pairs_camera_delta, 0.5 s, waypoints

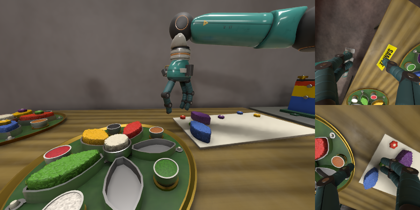R 68 7 359, -1 97 23, 78 -14 61, 61, tips 0 -40 146, 12 39 146, -12 38 147. L -482 20 -6, 0 97 23, -43 -21 88, 70, tips 0 44 145, 12 -43 146, -12 -43 147. Base. Camera 171, 0 -97 -23

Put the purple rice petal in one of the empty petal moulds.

R: position x=+101 y=-4 z=+48 rotation rx=-0.2 ry=+10.3 rz=+2.1 grip=+1 thumb thumb_x=+0 thumb_y=+0 thumb_z=+0 index index_x=+0 index_y=+0 index_z=+0 middle middle_x=+0 middle_y=+1 middle_z=+0 | L: position x=+0 y=+0 z=+0 rotation rx=-0.1 ry=+0.0 rz=+0.1 grip=+1 thumb thumb_x=+0 thumb_y=+0 thumb_z=+0 middle middle_x=+0 middle_y=-1 middle_z=+0
